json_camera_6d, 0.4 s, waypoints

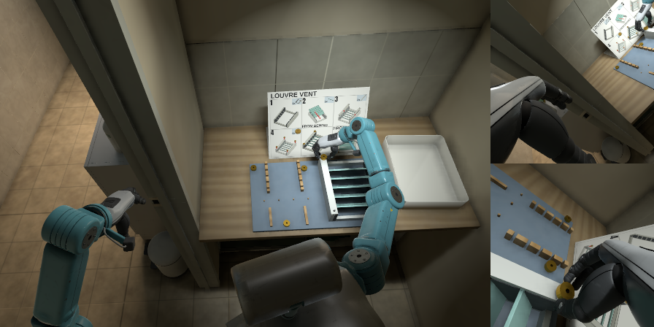R 327 -31 1375, 3 57 82, -97 -20 17, 26, tips 15 27 124, 21 68 125, 4 67 125. L -263 139 779, 4 57 82, -8 82 -57, 96, tips 15 12 123, 21 -106 124, 4 -106 125. Base. Camera 1216, -4 -57 -82
{"right": {"position": [0.327, -0.031, 1.375], "rotation": [-0.259, 0.798, -0.545, -0.965, -0.196, 0.173], "gripper": 0.026, "thumb": [0.015, 0.027, 0.124], "index": [0.021, 0.068, 0.125], "middle": [0.004, 0.067, 0.125]}, "left": {"position": [-0.263, 0.139, 0.779], "rotation": [0.996, 0.040, -0.078, -0.078, 0.819, -0.568], "gripper": 0.096, "thumb": [0.015, 0.012, 0.123], "index": [0.021, -0.106, 0.124], "middle": [0.004, -0.106, 0.125]}, "base": [0.000, 0.000, 0.000]}

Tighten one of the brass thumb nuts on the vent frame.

{"right": {"position": [0.327, -0.031, 1.374], "rotation": [-0.175, 0.812, -0.556, -0.984, -0.120, 0.134], "gripper": 0.007, "thumb": [0.016, 0.037, 0.122], "index": [0.021, 0.062, 0.124], "middle": [0.004, 0.064, 0.124]}, "left": {"position": [-0.263, 0.138, 0.779], "rotation": [0.996, 0.041, -0.073, -0.075, 0.820, -0.567], "gripper": 0.096, "thumb": [0.015, 0.012, 0.123], "index": [0.021, -0.106, 0.124], "middle": [0.004, -0.106, 0.125]}, "base": [0.000, 0.000, 0.000]}
